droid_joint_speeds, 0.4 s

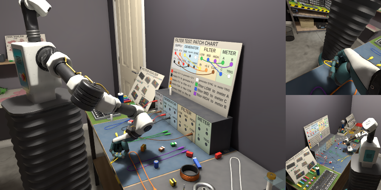R joints -33 73 98 103 -87 -102, 122 -463 22, -34 -8 -94, -31 95 3, 0, tips 18 35 107, 21 48 108, 6 44 67, -10 42 59, -21 41 54. Torso joints 446. Base. Camera -386 -1209 637, 64 70 -32, 73 -69 -3

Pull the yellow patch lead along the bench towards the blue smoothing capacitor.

[-0.03, -0.08, -0.09, -0.10, 0.06, -0.12, 1.00, 0.000, 0.000, 0.000, 0.000, 0.000, 0.000, 0.000, 0.000, 0.000, 0.000, 0.000, 0.000, 0.000, 0.000, 0.000, 0.000, 0.000, 0.000, 0.000]
